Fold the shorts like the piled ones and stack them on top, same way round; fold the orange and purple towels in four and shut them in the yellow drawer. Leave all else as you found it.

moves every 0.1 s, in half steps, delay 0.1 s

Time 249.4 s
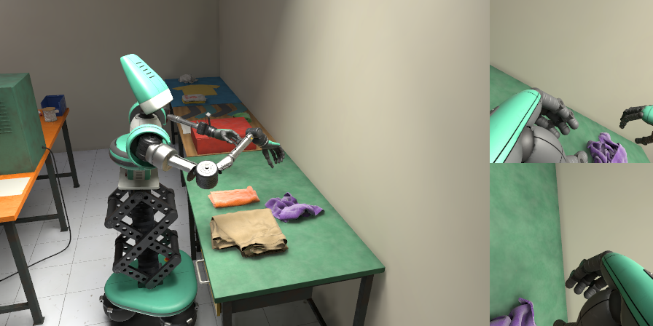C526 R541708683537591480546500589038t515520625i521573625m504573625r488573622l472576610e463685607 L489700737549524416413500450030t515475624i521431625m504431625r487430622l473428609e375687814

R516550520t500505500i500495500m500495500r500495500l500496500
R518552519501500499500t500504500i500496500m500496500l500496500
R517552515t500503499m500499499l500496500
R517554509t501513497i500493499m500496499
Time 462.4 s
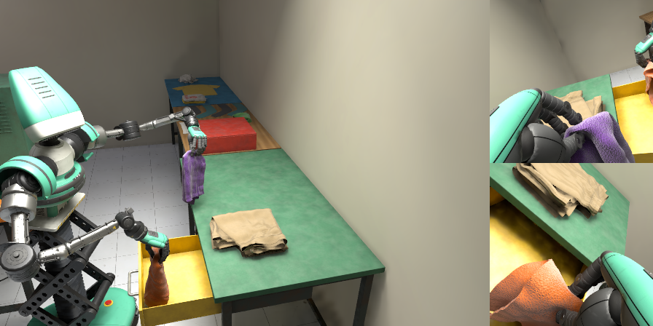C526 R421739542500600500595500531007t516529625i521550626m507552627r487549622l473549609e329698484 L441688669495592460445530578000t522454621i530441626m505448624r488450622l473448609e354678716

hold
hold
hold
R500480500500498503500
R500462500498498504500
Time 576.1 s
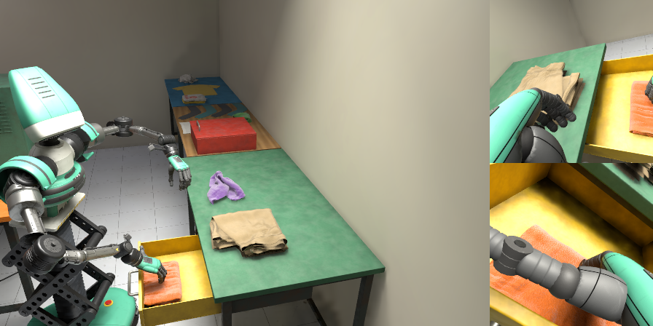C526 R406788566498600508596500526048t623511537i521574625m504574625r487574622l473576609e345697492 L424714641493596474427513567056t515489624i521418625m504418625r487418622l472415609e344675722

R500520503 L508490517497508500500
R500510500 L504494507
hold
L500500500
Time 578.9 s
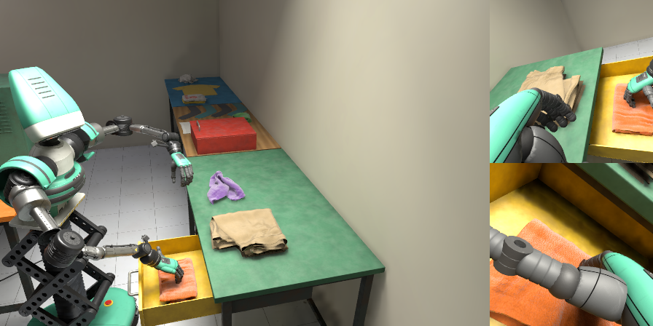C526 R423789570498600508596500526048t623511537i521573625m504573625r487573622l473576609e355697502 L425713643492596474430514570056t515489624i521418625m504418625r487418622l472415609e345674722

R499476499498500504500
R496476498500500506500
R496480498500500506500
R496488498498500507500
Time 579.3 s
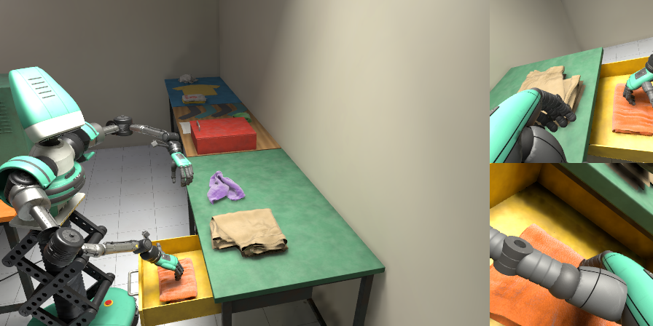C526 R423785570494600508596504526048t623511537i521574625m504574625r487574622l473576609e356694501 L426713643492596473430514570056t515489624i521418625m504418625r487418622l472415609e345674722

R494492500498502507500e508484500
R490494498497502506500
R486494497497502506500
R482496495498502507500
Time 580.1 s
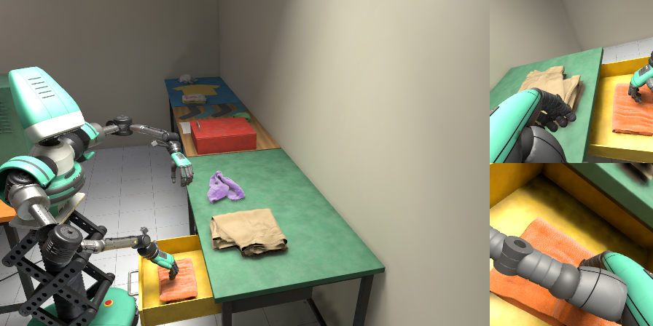C526 R416783568485599505596513524048t623511537i521574625m504574625r487574622l473576609e355691498 L426713643492596474430514570056t515489624i521418625m504418625r487418622l472415609e344674722

R475496494498502507500
R476498495498502507500
R475500496498500507500
R476500495497500506500
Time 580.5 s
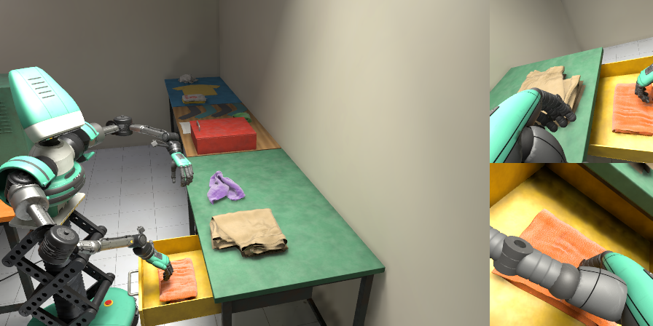C526 R411782567481598505596518523048t623511537i521574625m504574625r487574622l473576609e354690496 L426713643492596473430514570056t515489624i521418625m504418625r487418622l472415609e344674722

R479500495498500504500
R479504495
R478508494
R477512496
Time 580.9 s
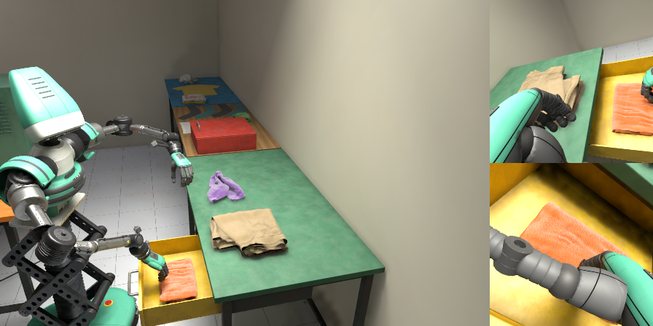C526 R405783566478598504595520523048t623511537i521574625m504574625r487574622l473576609e352690494 L426713643492596473430514570056t515489624i521418625m504418625r487418622l472415609e344674722

R480514497e496502498
R489516497
R494518497
R497524500
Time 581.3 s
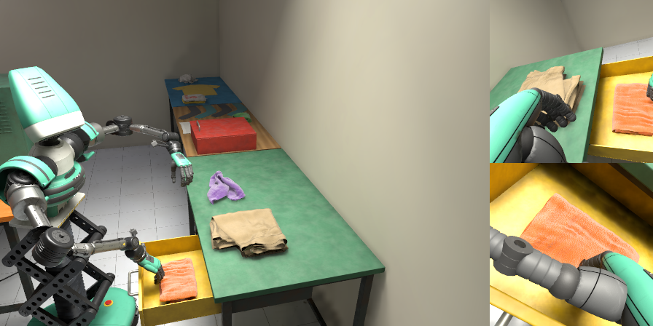C526 R402786565478597504595521523048t623511537i521574625m504574625r487574622l473576609e351691494 L425713643492596474430514570056t515489624i521418625m504418625r487418622l472415609e344673722

R500524500
R504518502
R507510502
R507502502
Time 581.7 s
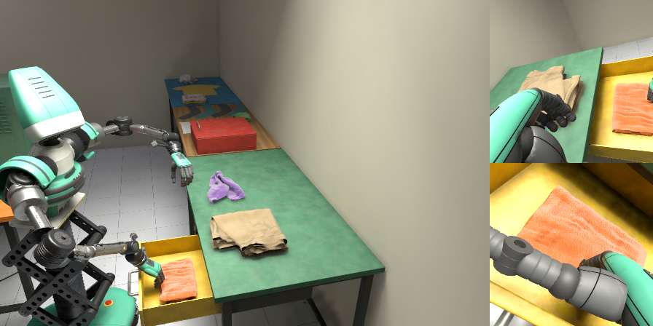C526 R403791565478597504595521523048t623511537i521574625m504574625r487574622l473576609e352694496 L426713643492596474430514570056t515489624i521418625m504418625r487418622l472415609e345673722

R510500502
R514498503
R518500505
R522500506
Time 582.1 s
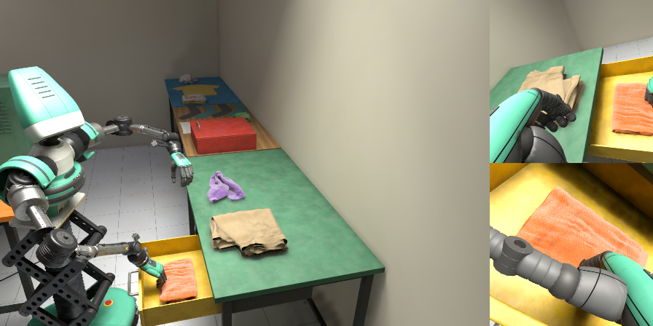C526 R405791566478597504595521523048t623511537i521574625m504574625r487574622l473576609e353694498 L425713643492596474430514570056t515489624i521418625m504418625r487418622l472415609e345673722

R525498506
R528498507
R530500505
R525500504
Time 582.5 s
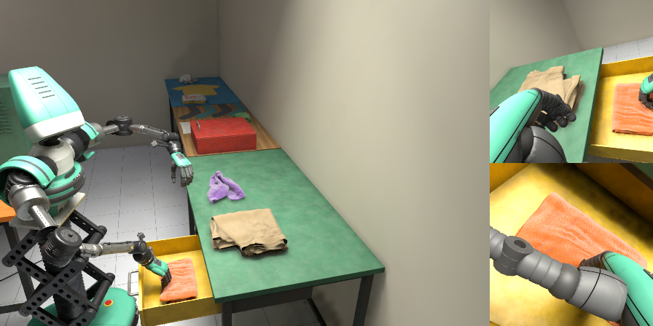C526 R411791567478597504595521523048t623511537i521574625m504574625r487573622l473576609e356694501 L426713643492596474430514570056t515489624i521418625m504418625r487418622l472415609e345673722

R518498505e514496512
hold
hold
hold
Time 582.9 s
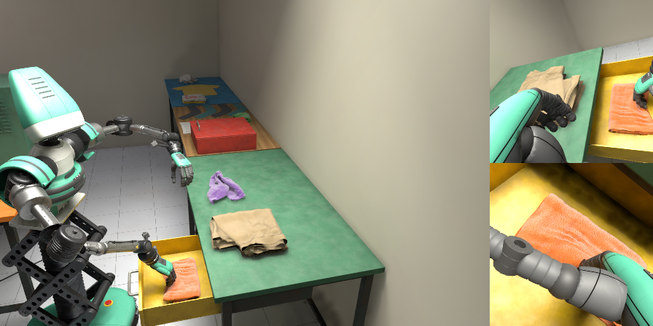C526 R414791568478597504595521523048t623511537i521574625m504574625r487574622l473576609e358694502 L426713643492596474430514570056t515489624i521418625m504418625r487418622l472415609e345674722

hold
R493500498
R486498497
R483494497
R483490497
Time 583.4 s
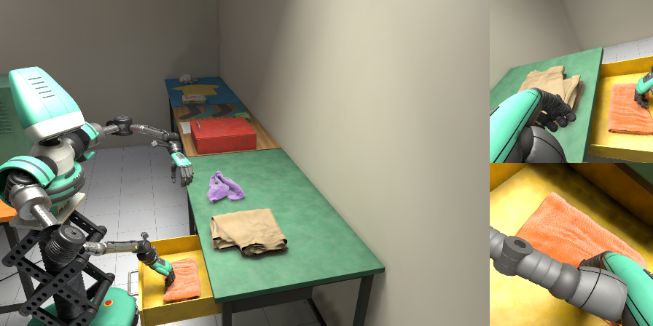C526 R412790568478597504595521523048t623511537i521574625m504574625r487574622l473576609e356693501 L426713643492596473430514570056t515489624i521418625m504418625r487418622l472415609e344674722

R489484497500502497500
R494478500502500496500
R497474500502500496500
R500474500502500496500
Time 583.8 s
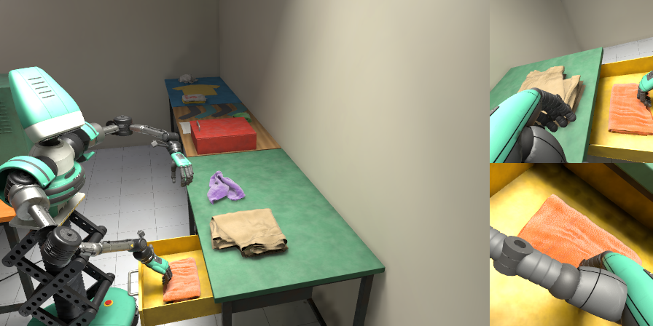C526 R410787567480598504596518522048t623511537i521574625m504574625r487574622l473576609e354692498 L426713643492596473430514570056t515489624i521418625m504418625r487418622l472415609e344674722

R500480500500500494500
R501488501502498493500
R510496502502498493500
R517500503502498493500
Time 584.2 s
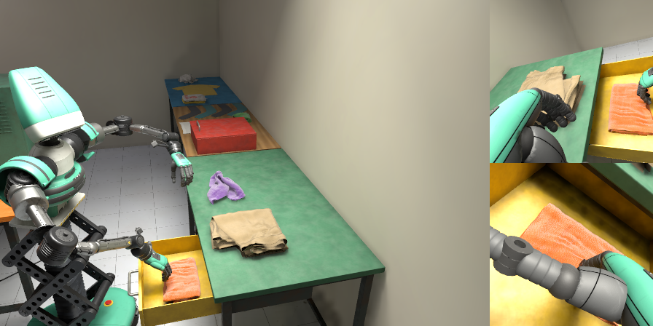C526 R411783567485599505596514523048t623511537i521574625m504574625r487574622l473576609e353691496 L425713643492596473430514570056t515489624i521418625m504418625r487418622l472415609e344674722

R524502505502498493500
R527502505502498493500
R528500507502498493500
R527500505502498493500e510500510
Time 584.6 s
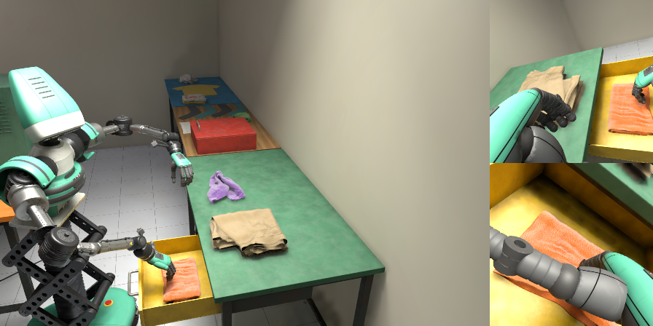C526 R417783569490599506597508525048t623511537i521574625m504574625r487574622l473576609e354693498 L426713643492596474430514570056t515489624i521418625m504418625r487418622l472415609e344674722

R521502505502498493500e508500509
R517504503502498493500
R510508502502500493500
R507514502502500496500
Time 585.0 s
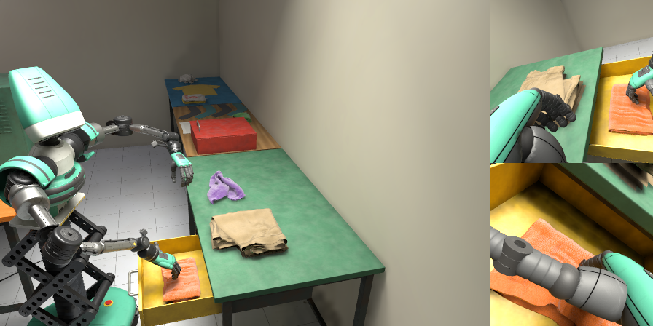C526 R421784570495600507597503526048t623511537i521574625m504574625r487574622l473576609e355694500 L426713643492596474430514570056t515489624i521418625m504418625r487418622l472415609e344673722

R504522502502500496500
R506524500
R503522500500500497500
R501514501
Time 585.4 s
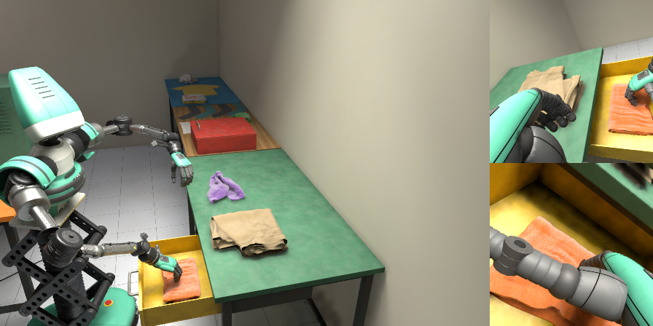C526 R422789570497600508597501526048t623511537i521574625m504574625r487574622l473576609e355697502 L426713643492596474430514570056t515489624i521418625m504418625r487418622l472415609e344673722

R499508501501500499500
hold
hold
hold
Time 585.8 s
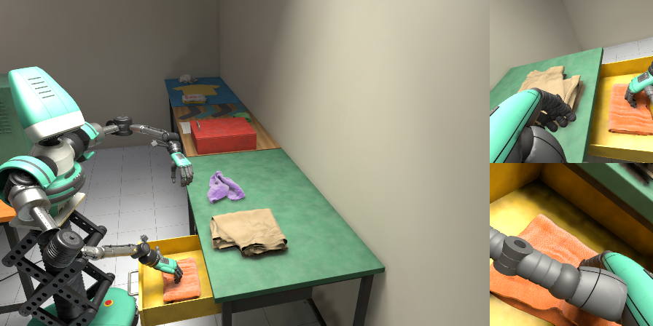C526 R422790570498600509597500526048t623511537i521574625m504574625r487573622l473576609e355698502 L425713643492596474430514570056t515489624i521418625m504418625r487418622l472415609e344673722

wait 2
R507502502
R516502502
R523500504
R525500506
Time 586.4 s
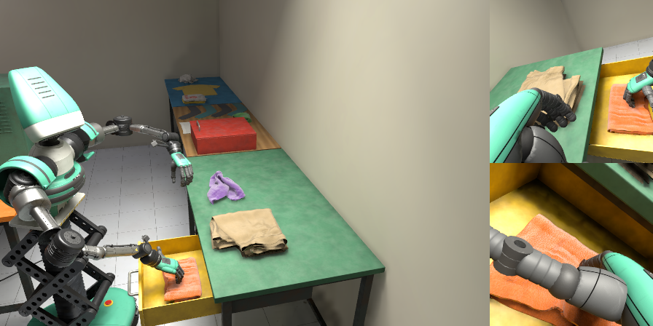C526 R425790570498600509596500526048t623511537i521573625m504573625r487573622l473576609e356698503 L425713643492596474430514570056t515489624i521418625m504418625r487418622l472415609e344673722

R528502507
R528502507500500497500
R528502507
R527502508
